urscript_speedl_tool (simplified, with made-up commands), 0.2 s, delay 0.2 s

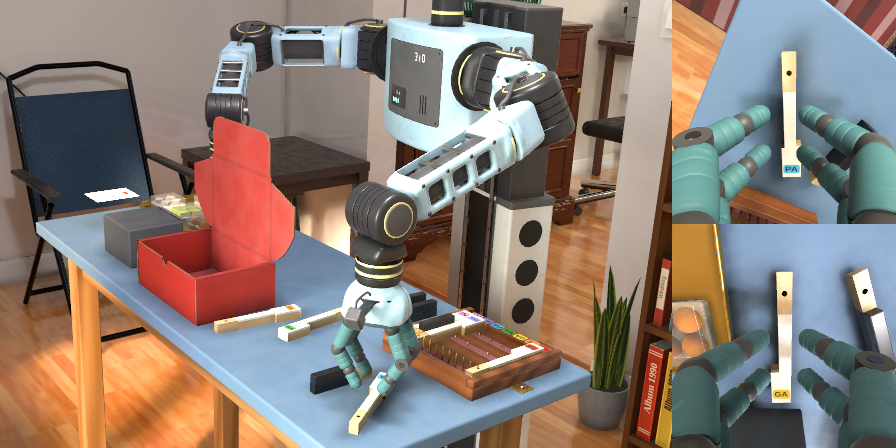R -200 545 1692, 0 100 0, 61 0 -79, 22, tips 19 -19 131, 19 19 131, -19 19 131, -19 -19 131. L 67 541 1049, 1 100 1, -92 0 39, 21, tips 18 19 131, 19 -18 131, -19 -19 131, -19 19 131. Base. Camera 595, 1 31 95, 100 -3 0

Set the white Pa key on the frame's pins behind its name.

right: speedl(in_tool([0.000, 0.000, 0.000, 0.00, 0.00, 0.00]), a=5)
right: rq_move(205)
right: set_thumb([0.000, 0.000, 0.000])
right: set_index([0.000, 0.000, 0.000])
right: set_middle([0.000, 0.000, 0.000])
right: set_ring([0.000, 0.000, 0.000])
left: speedl(in_tool([0.000, 0.002, 0.000, -0.01, 0.01, 0.02]), a=5)
left: rq_move(207)
left: set_thumb([0.000, 0.000, 0.000])
left: set_index([0.000, 0.000, 0.000])
left: set_middle([0.000, 0.000, 0.000])
left: set_ring([0.000, 0.000, 0.000])
set_base([0.000, 0.000, 0.00])
